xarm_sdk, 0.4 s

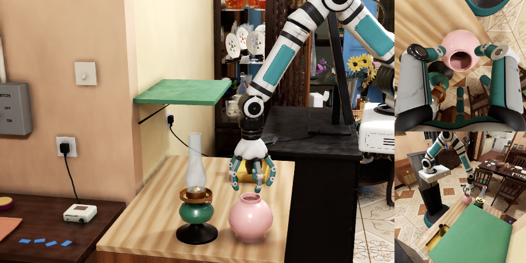R 486 234 188, 0 0 -100, 0 100 0, 97, tips 0 -56 146, 54 -17 146, 33 45 146, -33 46 146, -53 -17 146. Base. Camera 116 1706 803, 33 -90 -28, -94 -34 -2
arm.set_servo_cartesian([485.6, 234.1, 188.4, -179.8, 0.0, 180.0])
arm.set_gripper_position(519)
arm.move_thumb(0.0, -56.3, 146.4)
arm.move_index(53.6, -17.5, 145.8)
arm.move_middle(32.7, 45.4, 146.2)
arm.move_ring(-33.3, 45.7, 146.3)
arm.move_little(-53.0, -17.3, 146.2)
base.move(0.0, 0.0, 0.0)

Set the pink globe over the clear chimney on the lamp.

arm.set_servo_cartesian([485.2, 234.3, 179.7, -179.9, 0.2, 180.0])
arm.set_gripper_position(521)
arm.move_index(53.9, -17.6, 145.9)
arm.move_middle(32.9, 45.8, 146.2)
arm.move_ring(-33.2, 45.4, 146.3)
arm.move_little(-53.3, -17.5, 146.2)
